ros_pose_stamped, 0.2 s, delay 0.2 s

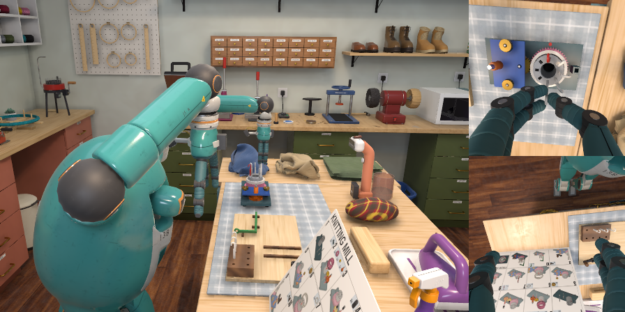R 307 -257 1218, 0 0 -100, 0 100 0, 126, tips 0 -75 146, 12 74 147, -12 74 147. L 416 535 1039, -2 -3 -100, -7 100 -3, 0, tips 0 9 146, 12 -7 147, -12 -8 146. Base. Camera 435 -990 1540, -9 95 -30, 100 9 1
right_pose: {position: {x: 0.3069, y: -0.2571, z: 1.2182}, orientation: {x: 0.001, y: 1.000, z: 0.002, w: 0.002}}
right_gripper: {position: 0.1261}
right_thumb: {thumb_x: 0.0000, thumb_y: -0.0749, thumb_z: 0.1456}
right_index: {index_x: 0.0115, index_y: 0.0737, index_z: 0.1467}
right_middle: {middle_x: -0.0115, middle_y: 0.0737, middle_z: 0.1467}
left_pose: {position: {x: 0.4157, y: 0.5349, z: 1.0389}, orientation: {x: 0.036, y: -0.999, z: 0.015, w: 0.008}}
left_gripper: {position: 0.0000}
left_thumb: {thumb_x: 0.0000, thumb_y: 0.0088, thumb_z: 0.1455}
left_index: {index_x: 0.0115, index_y: -0.0069, index_z: 0.1471}
left_middle: {middle_x: -0.0115, middle_y: -0.0083, middle_z: 0.1464}
base: {forward: 0.0000, left: 0.0000, turn_left: 0.000}

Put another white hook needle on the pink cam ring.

right_pose: {position: {x: 0.3068, y: -0.2569, z: 1.2179}, orientation: {x: 0.001, y: 1.000, z: 0.002, w: 0.002}}
left_pose: {position: {x: 0.4155, y: 0.5351, z: 1.0202}, orientation: {x: 0.036, y: -0.999, z: 0.014, w: 0.008}}
left_thumb: {thumb_x: 0.0000, thumb_y: 0.0077, thumb_z: 0.1455}
left_index: {index_x: 0.0115, index_y: -0.0050, index_z: 0.1469}
left_middle: {middle_x: -0.0115, middle_y: -0.0066, middle_z: 0.1466}
base: {forward: -0.0001, left: 0.0000, turn_left: 0.000}
